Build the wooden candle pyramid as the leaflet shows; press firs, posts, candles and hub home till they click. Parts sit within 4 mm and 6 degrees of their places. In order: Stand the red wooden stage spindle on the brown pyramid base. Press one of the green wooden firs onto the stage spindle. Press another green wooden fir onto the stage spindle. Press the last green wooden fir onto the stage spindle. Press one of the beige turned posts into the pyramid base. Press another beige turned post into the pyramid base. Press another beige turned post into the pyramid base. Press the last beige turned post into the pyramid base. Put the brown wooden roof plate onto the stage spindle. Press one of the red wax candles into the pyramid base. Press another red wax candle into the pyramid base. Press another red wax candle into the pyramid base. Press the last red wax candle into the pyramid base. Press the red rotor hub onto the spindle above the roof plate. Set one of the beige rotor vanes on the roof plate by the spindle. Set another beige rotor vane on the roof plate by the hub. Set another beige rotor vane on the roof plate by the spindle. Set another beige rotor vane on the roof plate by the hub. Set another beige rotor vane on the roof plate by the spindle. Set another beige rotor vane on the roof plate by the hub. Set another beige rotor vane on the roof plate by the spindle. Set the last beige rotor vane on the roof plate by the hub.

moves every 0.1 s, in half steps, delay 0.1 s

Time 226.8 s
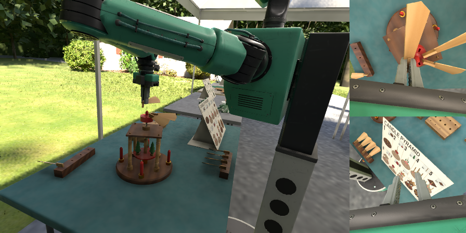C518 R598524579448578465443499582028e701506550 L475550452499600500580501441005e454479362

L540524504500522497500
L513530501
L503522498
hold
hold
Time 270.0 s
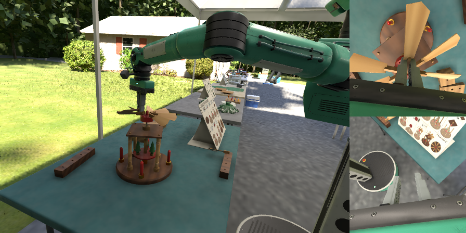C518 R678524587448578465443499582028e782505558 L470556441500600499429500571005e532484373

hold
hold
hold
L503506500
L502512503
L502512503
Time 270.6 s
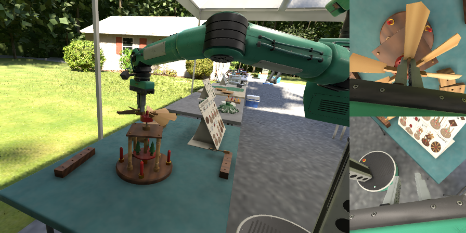C518 R678524587448578465443499582028e782505558 L470558441500600499429500570005e532485373

L500510500
L500512497
L502514496
L503514498
L502512499
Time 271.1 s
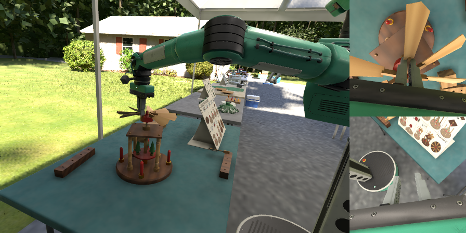C518 R678524587448578465443499582028e782505558 L470561441500600499429500570005e532487374

L500506500
L502502499
hold
hold
L500500497500500500510
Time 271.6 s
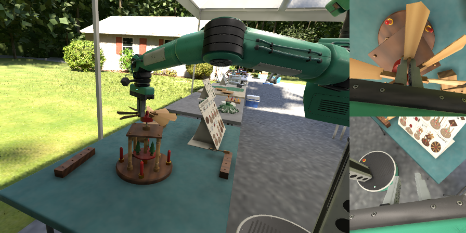C518 R678524587448578465443499582028e782505558 L470563442500600499429500570005e532487374

L500500497500500500508
hold
L502498499
L502494499
L502476499
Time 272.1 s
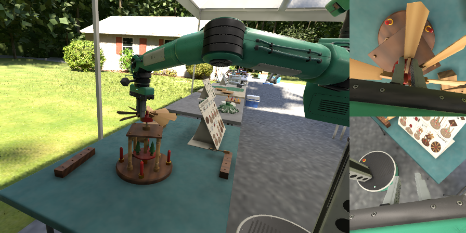C518 R678524587448578465443499582028e782505558 L470563442500600499429500570013e532487374

L504458499500500500509
L515452504e503478498
L531458510e505474494
L557466521
L581474531
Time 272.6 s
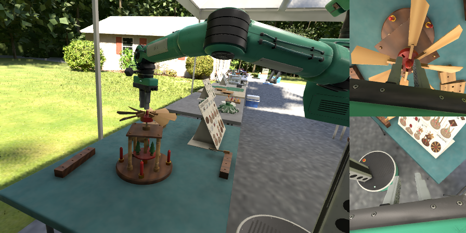C518 R678524587448578465443499582028e782505558 L475553444500600499429500570022e533483372

L594484539500502500500
L596492542502506499500e502488499
L596504542500508497500e501490504
L598514541500512497500e498494511
L595528540502516499500
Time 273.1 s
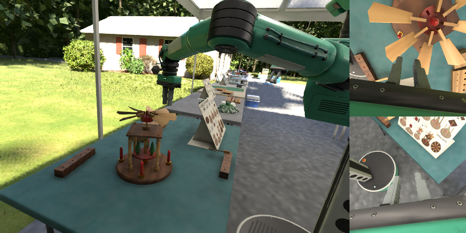C518 R678524587448578465443499582028e782505558 L500551455500600499432500574022e534479369

L591536538502520499500
L588546533500524497500
L586552532500528497500
L584558528502532499500e490518531
L585560526502536499500e491516539
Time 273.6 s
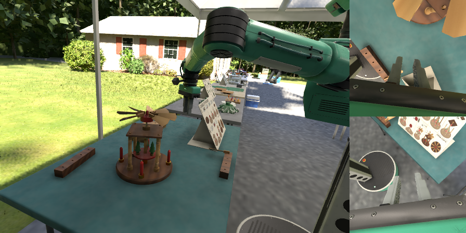C518 R678524587448578465443499582028e782505558 L524563465501600500451501587022e532482375

L582560522500536497500e491522539
L585562523502538496500e491526543
L585560523502538496500e492526547
L583558520502538499500e494530553
L584560518502538499500e495528558
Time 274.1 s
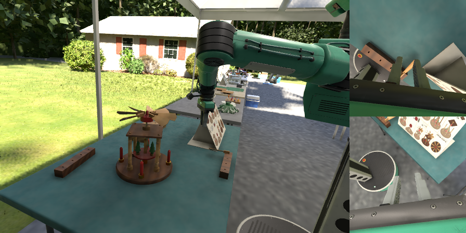C518 R678524587448578465443499582028e782506558 L547580472503600500484500599022e530488386

L587558519500538497500
L587556519500538497500
L586556517500538497500
L586554517500536497500
L582554515500534497500
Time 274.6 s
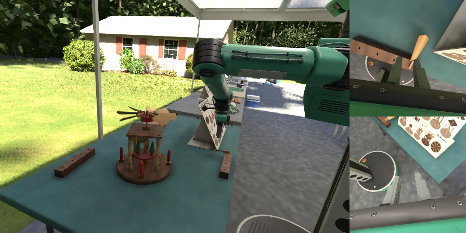C518 R678524587448578465443499582028e782505558 L571596478505600499520500598022e529497403

L566552510500526497500e514536564
L543548506500516500500
L523544501500508500500
L509540499
L500522497
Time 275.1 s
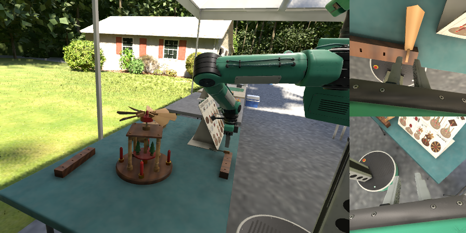C518 R678524587448578465443499582028e782505558 L584610481505600497537500593022e532507417

L500506497
hold
hold
L500516497502500499500
L500532497503500498500
L502534496
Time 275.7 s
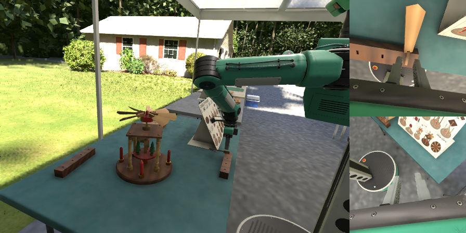C518 R678524587448578465443499582028e782505558 L584613481506600498537500593022e532510418

L502526496
L502514496
hold
hold
L500498500501500502478
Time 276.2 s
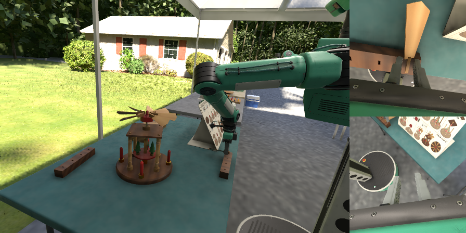C518 R678524587448578465443499582028e782505558 L584619480507600499537499593022e533514418

hold
hold
L500498497
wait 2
L500496497501500502500
L502496499502500506500
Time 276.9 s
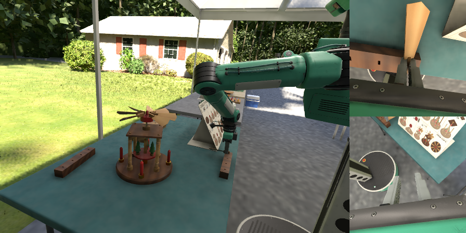C518 R678524587448578465443499582028e782505558 L584619480506600499537499593005e533514418

L502494499501500509500e501494512
L500492497501500509500
L500480497
L500468497501500502500
L498458497501498502500e495470496
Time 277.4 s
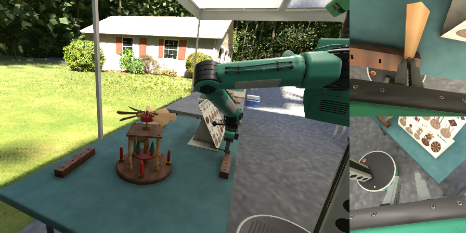C518 R678524587448578465443499582028e782505558 L584616481500600500537500593005e533513419

L493454493500492500500e494466492
L474444487500476500500e490464468
L451436479500458500500e484460440
L435430470500444500500e487460426
L431426466500438500500e489458419
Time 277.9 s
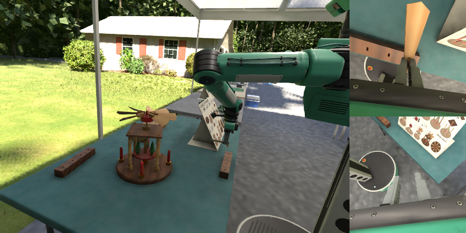C518 R678524587448578465443499582028e782505558 L578603478499600501520500598005e530503411

L428424465500438500500e495454420
L430426467500440500500
L426426465500440500500
L427430463500442500500
L426428462500444500500
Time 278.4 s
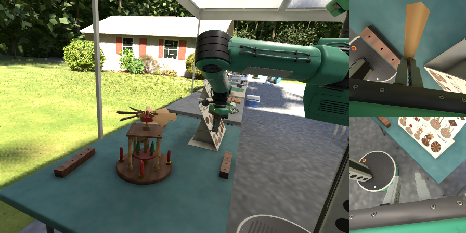C518 R678524587448578465443499582028e782505558 L559583469499600500463500593005e529492388

L426428462498446501500
L426432462498450501500e514470444
L423432461500452500500e516470447
L422436460500454500500
L419440459500456500500
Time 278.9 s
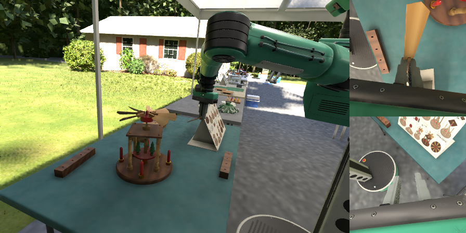C518 R678524587448578465443499582028e782505558 L538564460499600500423500563005e533484370

L415448460500460500500
L411452461498464501500
L406460461498468501500e507492483
L403468464501470502500e504492492
L401480465501472502500e502492499
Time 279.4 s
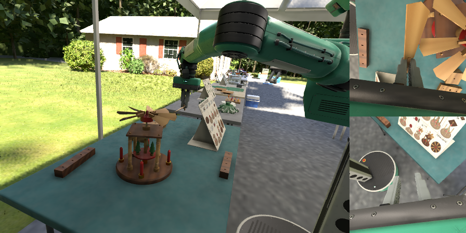C518 R678524587448578465443499582028e782505558 L514550449500600499405500531005e537482360

L398490467498474501500
L396500471498478501500
L398510474500478503500
L412520479500480503500
L432526484501484502500
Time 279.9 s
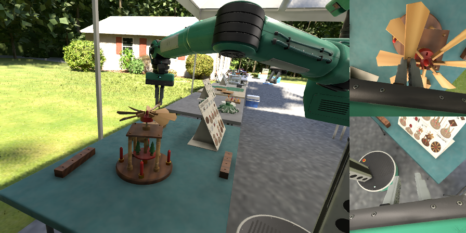C518 R678524587448578465443499582028e782505558 L486549441500600499400500507005e535482363

L461532491501492502500
L486534498
L499522498
hold
hold
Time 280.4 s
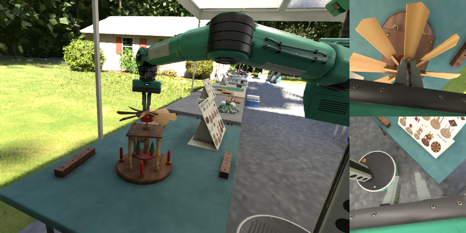C518 R678524587448578465443499582028e782505558 L476556439500600499400500500005e534486367

L502498499
hold
hold
L502498499
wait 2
L503506500500498500500
L503512500
L502514499e497500510
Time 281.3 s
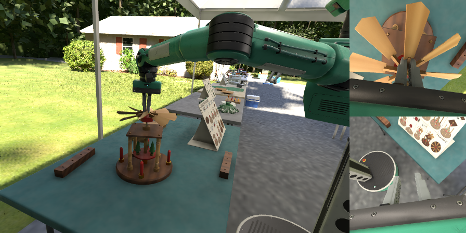C518 R678524587448578465443499582028e782505558 L476557439500600499400500499005e534486367

L502512499
L502512499
L500512497
L499516496
L499514496
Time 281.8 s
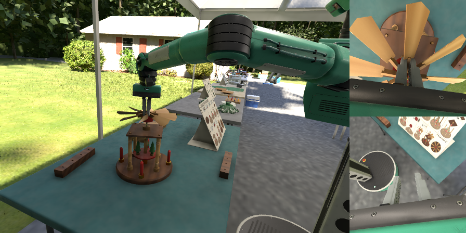C518 R678524587448578465443499582028e782505558 L476561439500600499400500499005e533487368

L499508496
hold
hold
hold
L502502499500500500510
L502502499500500500508
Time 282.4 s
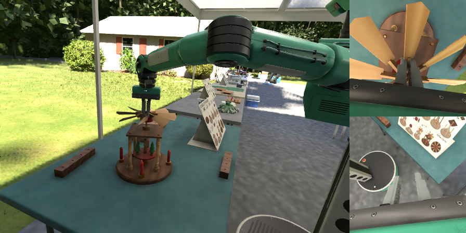C518 R678524587448578465443499582028e782505558 L476563439500600499400500499005e533488368

hold
hold
L500492497
L503476498
L503460498
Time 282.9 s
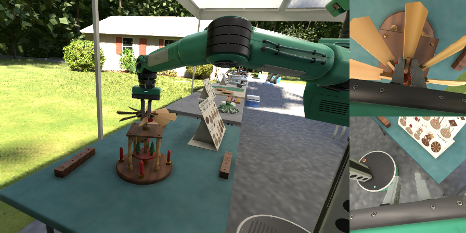C518 R678524587448578465443499582028e782505558 L476563439500600499400500499013e533488368

L509450491
L517446483
L539448465e520478452
L557456449e527482434
L566466438
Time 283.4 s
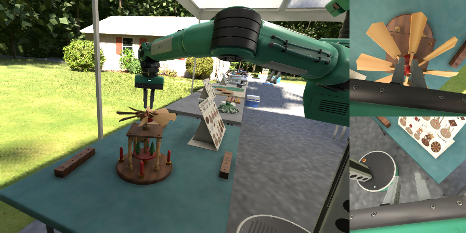C518 R678524587448578465443499582028e782505558 L480550435499600499400499499013e536483361

L570476433
L574484432
L576490431
L575494429
L575498429
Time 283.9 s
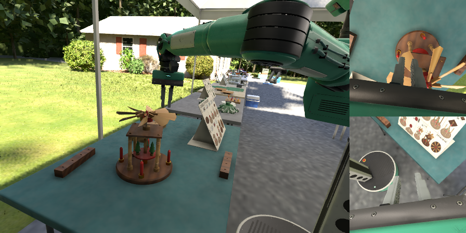C518 R678524587448578465443499582028e782505558 L499544418499600499400499499013e548486338

L572498432
L570496436
L559496445
L544496459
L524498478
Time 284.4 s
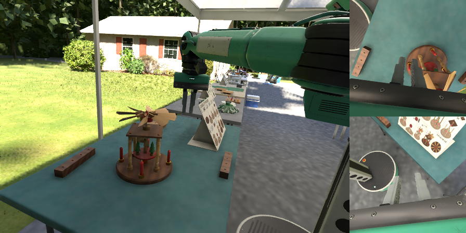C518 R678524586448578465443499582028e781505558 L517543401499600499400499499013e563495320

hold
L502500499
hold
hold
hold
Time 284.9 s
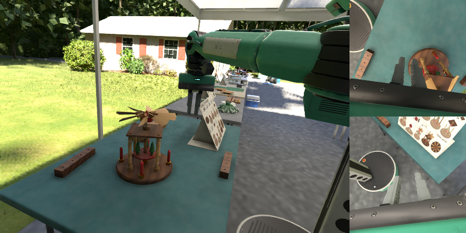C518 R678524587448578465443499582028e781505558 L520543399500600499400500499013e566496318

hold
L503498498
hold
hold
hold
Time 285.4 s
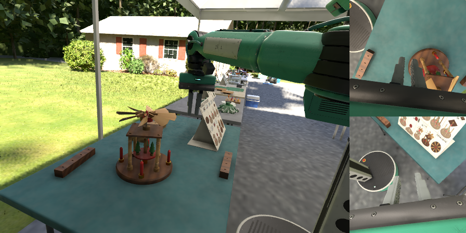C518 R678524587448578465443499582028e781505558 L521543398500600499400500499013e566496318

hold
hold
hold
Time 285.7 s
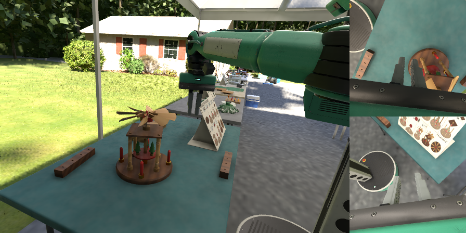C518 R678524587448578465443499582028e781505558 L521543398500600499400500499013e566496318

hold
hold
hold
hold
hold
hold
hold
hold
hold
hold
L500498497
hold
L502498499
done
